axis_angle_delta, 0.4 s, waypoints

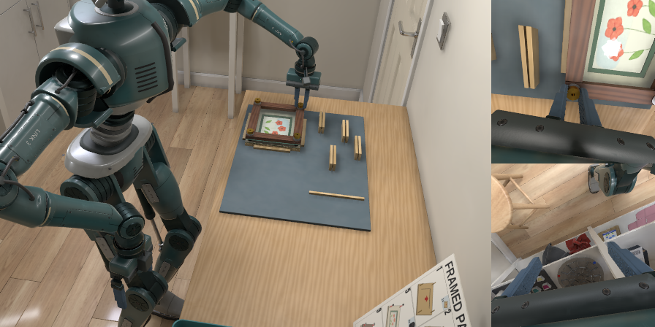R 222 -352 16, 0 -1 -100, 1 100 -1, 110. L 389 518 67, 1 0 -100, -100 -9 -1, 20. Base. Camera 702 -1020 1003, -25 75 -61, 94 34 4

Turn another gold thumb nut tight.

right position: 0.0 0.0 0.0
left position: 0.0 0.0 0.1; rotation: 0.01 0.00 -1.00 47.8; gripper: 1.0
base: 0.0 0.0 0.0
